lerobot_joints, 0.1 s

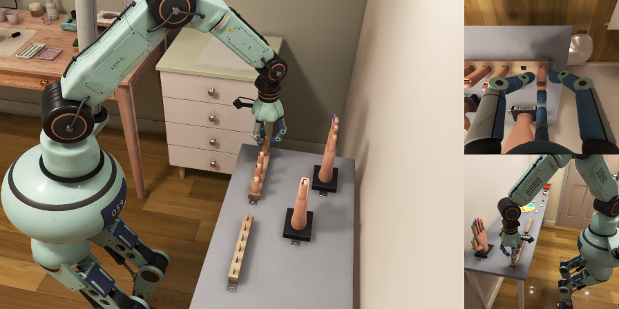R joints -34 34 95 -7 44 -23, 421 299 84, 0 0 -100, 46 89 0, 29, tips 0 -22 147, 19 11 146, -19 11 146. Torso joints 257. Base. Camera 588 -789 938, -19 74 -64, 97 25 1
{"j1.pos": -34.1, "j2.pos": 33.6, "j3.pos": 95.4, "j4.pos": -7.1, "j5.pos": 43.7, "j6.pos": -23.4, "grip.pos": 20, "thumb_x.pos": 0.0, "thumb_y.pos": -22.0, "thumb_z.pos": 146.7, "index_x.pos": 19.2, "index_y.pos": 11.4, "index_z.pos": 146.2, "middle_x.pos": -19.4, "middle_y.pos": 11.4, "middle_z.pos": 146.1, "t1.pos": 256.7, "forward.pos": 0.0, "left.pos": 0.0, "turn_left.pos": 0.0}

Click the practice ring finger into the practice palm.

{"j1.pos": -34.1, "j2.pos": 33.6, "j3.pos": 95.4, "j4.pos": -7.1, "j5.pos": 43.7, "j6.pos": -23.4, "grip.pos": 14, "thumb_x.pos": 0.0, "thumb_y.pos": -17.0, "thumb_z.pos": 146.7, "index_x.pos": 16.2, "index_y.pos": 9.4, "index_z.pos": 147.2, "middle_x.pos": -16.4, "middle_y.pos": 9.4, "middle_z.pos": 147.1, "t1.pos": 256.7, "forward.pos": 0.0, "left.pos": 0.0, "turn_left.pos": 0.0}
